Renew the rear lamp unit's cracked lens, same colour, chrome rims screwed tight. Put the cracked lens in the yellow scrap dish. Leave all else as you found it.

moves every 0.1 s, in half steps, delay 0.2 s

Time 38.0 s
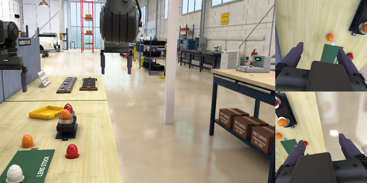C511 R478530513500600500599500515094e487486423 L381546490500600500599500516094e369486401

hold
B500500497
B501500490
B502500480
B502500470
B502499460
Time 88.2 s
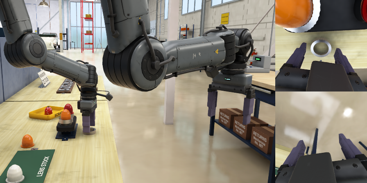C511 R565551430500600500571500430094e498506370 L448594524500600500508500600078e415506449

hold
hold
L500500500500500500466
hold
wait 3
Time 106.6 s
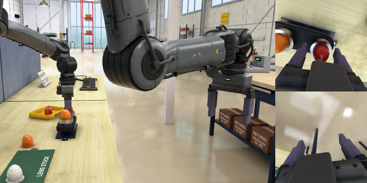C511 R565551430500600500571500430094e498506370 L422579539500600500476500597072e367482497

L500426500e481460528
L500436500e485458531
L498456501498500501500e491468521
L499478498e497482512
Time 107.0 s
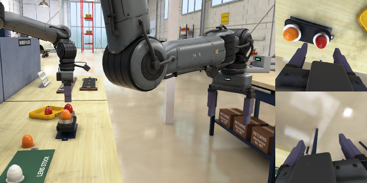C511 R565551430500600500571500430094e498506370 L422563540500600501476499597076e363476501

L502492499
hold
hold
hold
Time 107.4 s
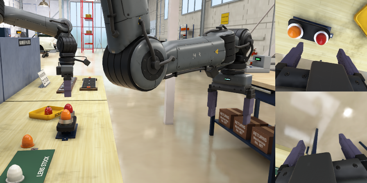C511 R565551430500600500571500430094e498506370 L422558539500600500476500597094e361471504

hold
hold
hold
hold
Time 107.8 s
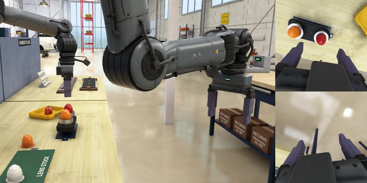C511 R565551430500600500571500430094e498506370 L422558539500600500476500597094e362471504

hold
hold
hold
hold
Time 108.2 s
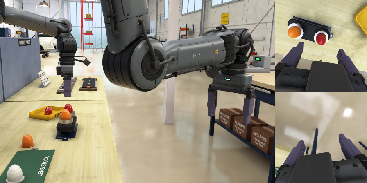C511 R565551430500600500571500430094e498506370 L422558539500600500476500597094e362471504

done
